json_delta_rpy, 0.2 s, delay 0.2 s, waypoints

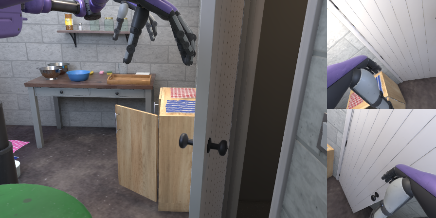R 778 -281 1299, 0 0 -100, 100 0 0, 168, tips 26 -18 216, 37 182 218, 7 183 219, -22 184 213, -49 181 180. L 679 290 1333, 0 0 -100, -100 0 0, 168, tips 26 18 216, 37 -182 218, 7 -183 219, -22 -184 213, -49 -181 180. Camera 737 -1168 1419, 7 94 -32, 100 -7 2

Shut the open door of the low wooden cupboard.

{"left": {"position": {"x": -7.1, "y": 6.8, "z": -15.8}}}
